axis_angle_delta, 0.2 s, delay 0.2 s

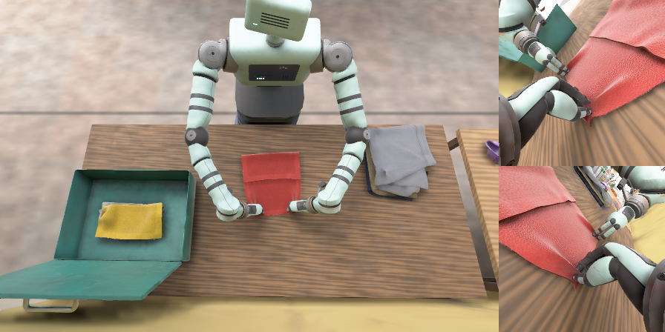R 618 -67 15, 0 0 -100, -7 100 0, 0, tips 12 35 104, 17 48 104, 4 46 106. L 603 97 15, 0 0 -100, -7 100 0, 0, tips 13 -34 104, 18 -46 105, 3 -43 105. Base. Camera 808 -77 1135, -33 -1 -94, -1 100 -1

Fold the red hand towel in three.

right position: -0.1 -0.1 0.0; rotation: -0.72 0.64 -0.27 0.2; thumb: 0.5 3.2 -1.9; index: 0.0 -1.5 -0.7; middle: 0.1 -1.4 -0.7
left position: -0.1 0.1 -0.1; rotation: 0.86 0.50 0.13 0.2; thumb: 0.5 -3.3 -2.0; index: -0.3 2.3 -1.2; middle: 0.1 1.1 -0.7
base: 0.0 0.0 0.0
